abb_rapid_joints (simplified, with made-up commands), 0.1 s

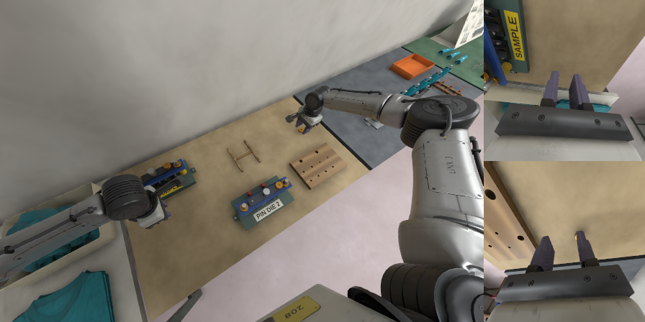R joints 88 58 -116 73 98 -63 -83, 554 -497 98, 0 0 -100, 99 11 0, 40. L joints 81 45 -91 126 80 -88 -2, 401 160 196, 0 0 -100, -99 -11 0, 21. Torso joints 377. Base. Head -24 62. Camera 218 -26 707, 42 -19 -89, -41 -91 0
T_ROB_R: MoveAbsJ [88.2,57.7,-116.4,73.0,98.2,-63.2,-82.6], v10, fine, tool0;
T_ROB_R: g_MoveTo 40.4;
T_ROB_L: MoveAbsJ [80.6,45.1,-91.1,126.4,80.1,-87.8,-2.0], v10, fine, tool0;
T_ROB_L: g_MoveTo 21.5;
Set_torso [376.8];
Set_base [0.0,0.0,0.0];
Set_head [-24.1,62.5];

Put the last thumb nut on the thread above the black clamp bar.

T_ROB_R: MoveAbsJ [82.1,52.3,-113.6,57.3,102.9,-62.3,-93.1], v800, fine, tool0;
Set_base [-0.1,0.0,0.0];
